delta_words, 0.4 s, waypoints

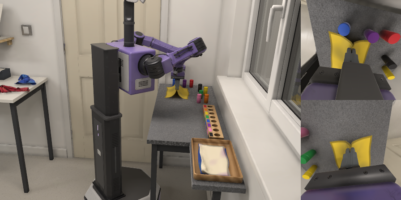R 205 642 1935, 1 100 0, -99 1 10, 2. L 230 643 2126, -1 100 0, 99 1 -10, 2. Base. Camera 1515, 1 36 93, 100 -2 0

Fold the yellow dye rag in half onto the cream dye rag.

R left 4 up 56 near 8 tipaway 0 close 2 L left 3 up 56 near 9 tipaway 0 close 1 B500500500
